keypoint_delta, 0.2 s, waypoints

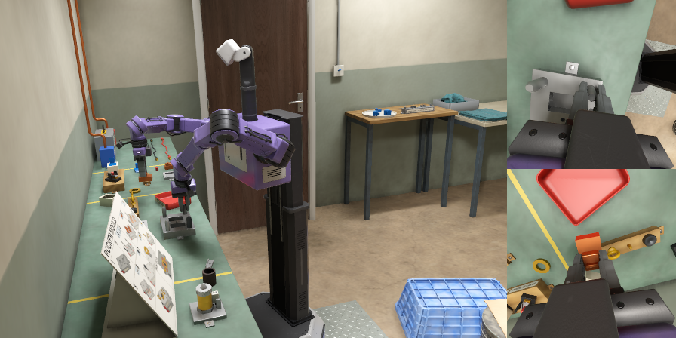R -512 606 1885, 1 100 0, 11 0 -99, 26. L -311 697 1694, -9 95 29, 96 0 27, 15. Base. Camera 755, -1 31 95, 100 4 0

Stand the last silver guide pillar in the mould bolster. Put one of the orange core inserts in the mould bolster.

R499499500502500490500500510 L500502500514501504486501496 B500500500
